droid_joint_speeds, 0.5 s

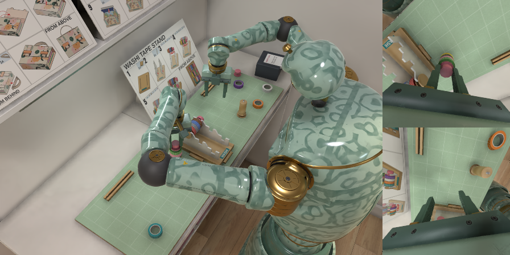R joints 108 41 -95 104 -119 108 -84, 501 -179 142, 0 0 -100, -92 -39 0, 60. L joints 107 29 -99 99 -116 101 -8, 504 106 115, -1 0 -100, 73 68 -1, 28. Torso joints 250. Base. Camera 36 753 1048, 36 -58 -73, -85 -53 0

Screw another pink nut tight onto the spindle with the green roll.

[0.00, 0.00, 0.00, 0.00, 0.00, 0.00, 0.00, 0.46, 0.16, -0.04, -0.21, -0.01, 0.20, -0.19, -2.03, 1.00, 0.000, 0.000, 0.000, 0.000]
